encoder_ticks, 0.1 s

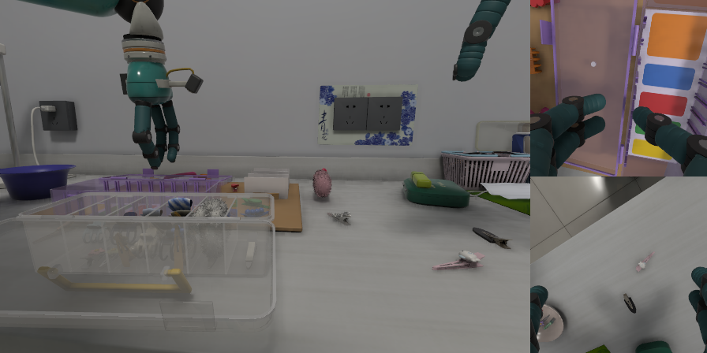R joints 137 52 -71 105 112 -98 -4, 438 -33 942, 0 0 -100, 0 100 0, 126, tips 0 -75 146, 12 74 147, -12 74 147. L joints 135 119 -100 121 -84 83 -119, 422 448 843, 12 6 -99, -83 -53 -14, 24, tips 0 22 146, 12 -20 147, -12 -20 147. Torso joints 306. Base. Head 34 10. Camera 163 53 884, 81 56 -17, 56 -83 0
3609,2640,1235,3244,3326,936,2005,126,0,-75,146,12,74,147,-12,74,147,3587,3403,913,3420,1090,2997,698,24,0,22,146,12,-20,147,-12,-20,147,306,0,0,2048,2439,2161

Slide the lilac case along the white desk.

3609,2640,1235,3244,3326,936,2005,126,0,-75,146,12,74,147,-12,74,147,3586,3382,933,3420,1111,3016,836,25,0,21,146,12,-20,147,-12,-20,147,306,0,0,2048,2438,2161
